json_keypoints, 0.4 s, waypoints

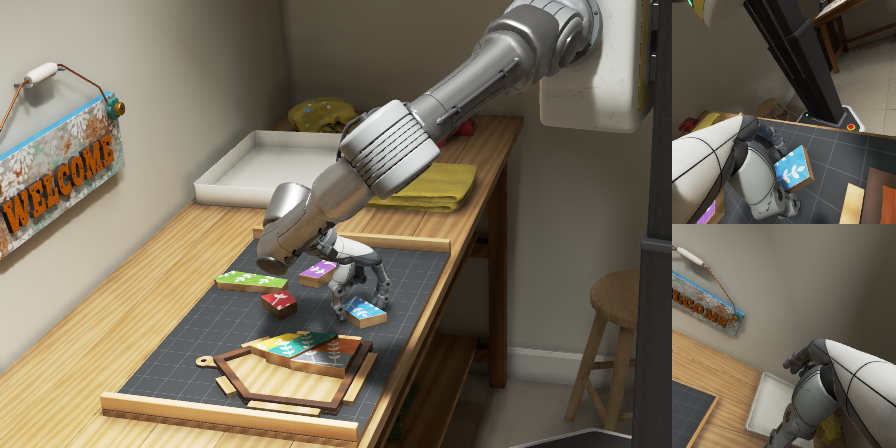R 587 61 500, 0 0 -100, 100 0 0, 104, tips 9 -10 133, 25 112 135, 7 113 135, -11 113 131. L 342 382 33, 0 0 -100, 43 90 0, 56, tips 13 -14 134, 25 -87 136, 7 -87 136, -11 -44 71. Camera -434 1804 890, 46 -80 -40, -88 -47 -6
{"right": {"points": [587.6, 61.7, 620.1, 525.5, 61.4, 500.2, 649.2, 61.4, 499.9], "thumb": [8.8, -9.9, 133.1], "index": [24.9, 112.2, 134.9], "middle": [6.5, 112.7, 135.4], "ring": [-11.4, 113.1, 131.4]}, "left": {"points": [342.4, 381.8, 152.7, 358.7, 416.2, 32.7, 326.1, 347.4, 32.7], "thumb": [12.6, -14.4, 134.1], "index": [25.2, -87.0, 135.7], "middle": [7.2, -86.6, 135.6], "ring": [-11.0, -43.8, 71.3]}}

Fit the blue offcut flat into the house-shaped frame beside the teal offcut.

{"right": {"points": [587.4, 61.5, 620.1, 525.5, 61.3, 500.1, 649.2, 61.3, 500.0]}, "left": {"points": [342.2, 382.9, 153.0, 356.0, 410.5, 32.7, 328.7, 353.0, 33.3], "thumb": [13.9, -20.8, 134.1], "index": [25.2, -79.8, 135.8], "middle": [7.2, -78.8, 135.6], "ring": [-11.0, -43.7, 71.4]}}
